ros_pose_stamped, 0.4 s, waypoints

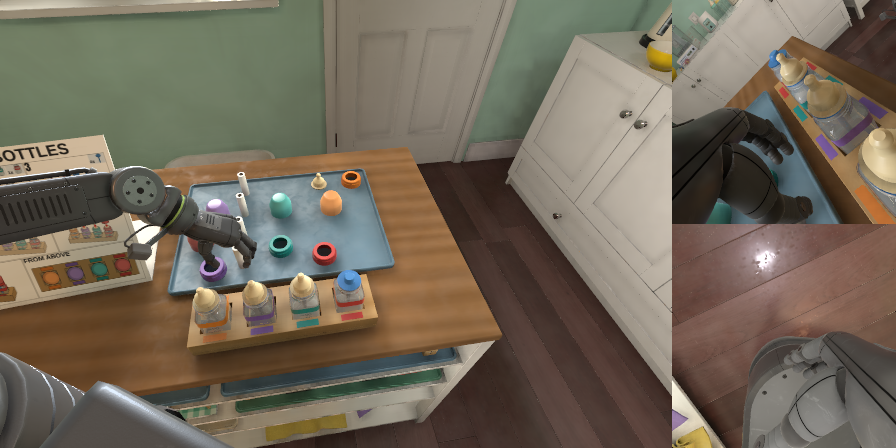R 181 -241 402, 47 68 -56, -40 -40 -83, 81, tips 13 -10 103, 18 89 104, 3 90 105, -11 90 102, -24 88 86. L 378 342 871, 1 0 -100, -50 87 0, 41, tips 13 -13 104, 20 -66 105, 5 -66 105, -8 -33 55, -17 -33 50. Base. Head 22 48. Camera 124 32 1366, 62 25 -74, 38 -93 0
right_pose: {position: {x: 0.1812, y: -0.2410, z: 0.4023}, orientation: {x: -0.828, y: 0.305, z: -0.116, w: 0.456}}
right_gripper: {position: 0.0806}
right_thumb: {thumb_x: 0.0126, thumb_y: -0.0104, thumb_z: 0.1033}
right_index: {index_x: 0.0177, index_y: 0.0890, index_z: 0.1043}
right_middle: {middle_x: 0.0033, middle_y: 0.0896, middle_z: 0.1053}
right_ring: {ring_x: -0.0105, ring_y: 0.0899, ring_z: 0.1022}
right_little: {little_x: -0.0237, little_y: 0.0879, little_z: 0.0857}
left_pose: {position: {x: 0.3784, y: 0.3423, z: 0.8710}, orientation: {x: -0.258, y: 0.966, z: 0.001, w: 0.003}}
left_gripper: {position: 0.0407}
left_thumb: {thumb_x: 0.0125, thumb_y: -0.0125, thumb_z: 0.1045}
left_index: {index_x: 0.0204, index_y: -0.0659, index_z: 0.1053}
left_middle: {middle_x: 0.0050, middle_y: -0.0659, middle_z: 0.1053}
left_ring: {ring_x: -0.0079, ring_y: -0.0334, ring_z: 0.0553}
left_little: {little_x: -0.0175, little_y: -0.0331, little_z: 0.0495}
base: {forward: 0.0000, left: 0.0000, turn_left: 0.000}
head: {pan: 0.386, tilt: 0.838}

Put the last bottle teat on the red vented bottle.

right_pose: {position: {x: 0.1810, y: -0.2416, z: 0.4020}, orientation: {x: -0.828, y: 0.305, z: -0.116, w: 0.456}}
right_thumb: {thumb_x: 0.0125, thumb_y: -0.0103, thumb_z: 0.1033}
right_index: {index_x: 0.0178, index_y: 0.0890, index_z: 0.1043}
left_pose: {position: {x: 0.3783, y: 0.3412, z: 0.8714}, orientation: {x: -0.258, y: 0.966, z: 0.002, w: 0.003}}
left_gripper: {position: 0.0405}
left_thumb: {thumb_x: 0.0126, thumb_y: -0.0125, thumb_z: 0.1045}
left_index: {index_x: 0.0203, index_y: -0.0659, index_z: 0.1053}
left_middle: {middle_x: 0.0050, middle_y: -0.0653, middle_z: 0.1053}
left_ring: {ring_x: -0.0079, ring_y: -0.0334, ring_z: 0.0554}
left_little: {little_x: -0.0173, little_y: -0.0331, little_z: 0.0496}
base: {forward: -0.0126, left: -0.0094, turn_left: -0.164}
head: {pan: 0.388, tilt: 0.838}
